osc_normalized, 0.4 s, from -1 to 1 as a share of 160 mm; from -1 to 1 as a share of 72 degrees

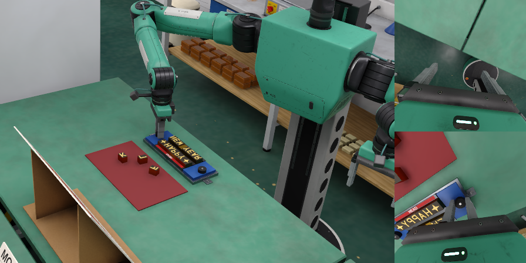R 409 -339 35, 0 1 -100, -57 -82 0, 25. L 467 424 233, 0 0 -100, 0 -100 0, 110. Base. Camera 1672 721 1055, -70 -50 -52, -62 78 9

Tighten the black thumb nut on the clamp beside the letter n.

[0.000, 0.000, 0.000, -0.001, -0.004, -0.022, 1.00, 0.000, 0.000, 0.000, 0.000, 0.000, 0.000, -1.00, 0.000, 0.000, 0.000]
